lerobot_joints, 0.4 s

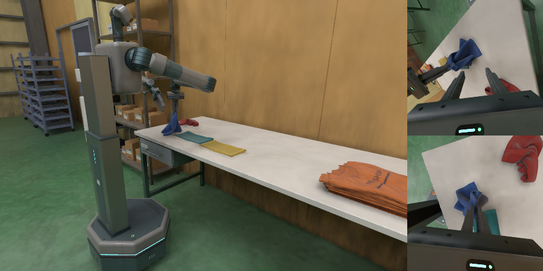R joints 68 19 -88 115 -112 85 27, 467 26 969, 0 14 -99, 92 -38 -5, 9. L joints 79 65 -109 110 121 -39 5, 498 231 980, 0 -69 -72, 24 70 -67, 63. Torso joints 853. Base. Camera -644 -1474 1356, 66 69 -30, 72 -69 -1
{"right_j1.pos": 68.4, "right_j2.pos": 19.4, "right_j3.pos": -88.0, "right_j4.pos": 114.6, "right_j5.pos": -111.6, "right_j6.pos": 85.4, "right_j7.pos": 26.8, "right_grip.pos": 7, "left_j1.pos": 79.4, "left_j2.pos": 65.0, "left_j3.pos": -109.0, "left_j4.pos": 110.1, "left_j5.pos": 120.6, "left_j6.pos": -38.8, "left_j7.pos": 5.2, "left_grip.pos": 49, "t1.pos": 853.3, "forward.pos": 0.0, "left.pos": 0.0, "turn_left.pos": 0.0}

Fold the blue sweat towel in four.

{"right_j1.pos": 69.7, "right_j2.pos": 21.0, "right_j3.pos": -88.3, "right_j4.pos": 115.2, "right_j5.pos": -110.4, "right_j6.pos": 82.6, "right_j7.pos": 13.4, "right_grip.pos": 4, "left_j1.pos": 73.4, "left_j2.pos": 67.2, "left_j3.pos": -105.4, "left_j4.pos": 108.4, "left_j5.pos": 133.5, "left_j6.pos": -38.4, "left_j7.pos": 4.2, "left_grip.pos": 49, "t1.pos": 853.3, "forward.pos": 0.0, "left.pos": 0.0, "turn_left.pos": 0.0}
